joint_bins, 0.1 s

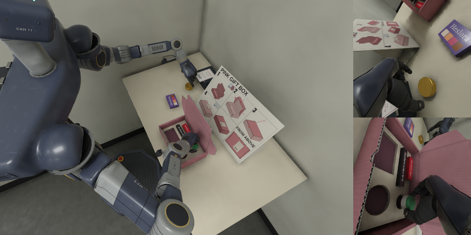R joints 41 84 -131 106 5 -26 42, 464 -86 917, 49 -12 -87, 25 97 1, 18, tips 15 24 124, 15 69 125, 6 45 62, -10 43 56, -22 42 51. L joints 64 54 -70 64 85 -72 -92, 538 352 916, 25 7 -97, -27 96 0, 50, tips 15 -2 124, 15 -91 126, 6 -43 75, -10 -40 66, -22 -39 60. Torso joints 677. Base. Camera 319 -429 1779, 9 52 -85, 98 -18 -1

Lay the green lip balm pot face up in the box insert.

128 124 128 127 125 127 127 8 128 128 128 128 128 128 128 128 128 128 128 128 128 128 128 128 128 128 128 128 128 128 133 128 128 128 128 128 128 128 128 128 128 128 128 128 128 128 128 128 128 128
